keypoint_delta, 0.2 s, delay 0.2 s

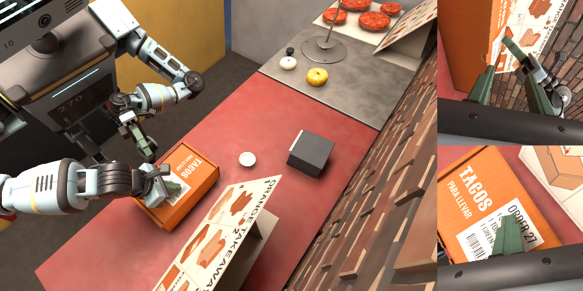R -161 647 269, 47 84 26, 49 0 -87, 0. L -263 618 392, 56 10 -82, 7 -99 -7, 45. Base. Camera 1543, -4 84 54, 100 5 0

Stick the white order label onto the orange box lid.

R500493500498501500498501500 L500500500500494499500504500 B500500500
